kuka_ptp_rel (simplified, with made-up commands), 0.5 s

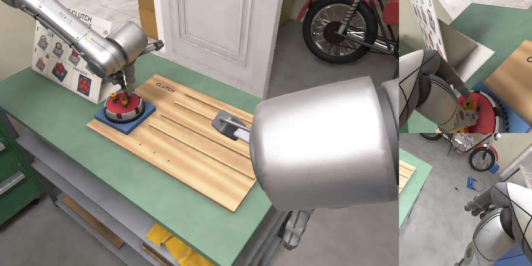R joints 81 93 -57 115 -93 75 -135, 536 -319 303, 0 0 -100, 100 0 0, 104, tips 9 -10 133, 25 112 135, 7 113 135, -11 113 131. L joints 95 63 -107 117 80 -95 162, 598 333 94, 1 0 -100, -1 -100 0, 13, tips 15 -30 134, 17 -71 136, 7 -47 80, -11 -44 72. Torso joints 587. Camera 283 -392 659, 45 55 -71, 76 -65 -2

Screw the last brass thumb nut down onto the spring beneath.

R: PTP_REL {A1 -0.06, A2 0.04, A3 -0.02, A4 -0.07, A5 0.03, A6 -0.08, A7 -0.09}
L: PTP_REL {A1 0.87, A2 -2.80, A3 0.22, A4 -5.76, A5 9.84, A6 -1.67, A7 9.20}
L: GRIP(12.0)
